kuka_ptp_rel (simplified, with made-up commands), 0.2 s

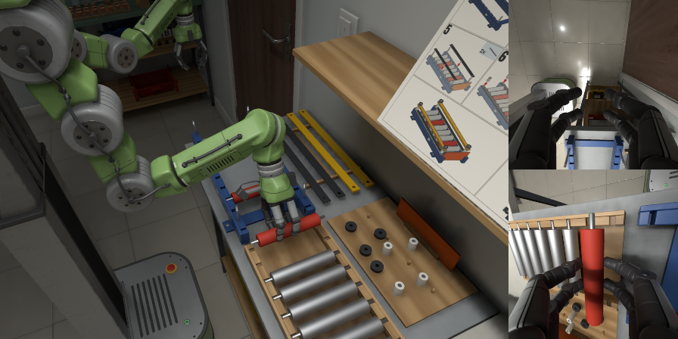R joints 7 13 -18 115 107 133 27, 438 -340 86, 0 -39 -92, 1 92 -39, 25, tips 18 -20 146, 18 21 146, -18 21 146, -18 -20 146. L joints 32 -6 54 67 63 -152 -148, 442 420 170, 0 0 -100, 100 0 0, 33, tips 18 25 147, 18 -25 147, -18 -25 147, -18 25 147. Torso joints 817. Base. Camera 190 -835 799, 25 69 -68, 92 -39 -5

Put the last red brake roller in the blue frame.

R: PTP_REL {A1 -4.98, A2 0.48, A3 1.10, A4 3.77, A5 -11.98, A6 14.02, A7 -8.67}
R: GRIP(10.5)
L: GRIP(33.1)
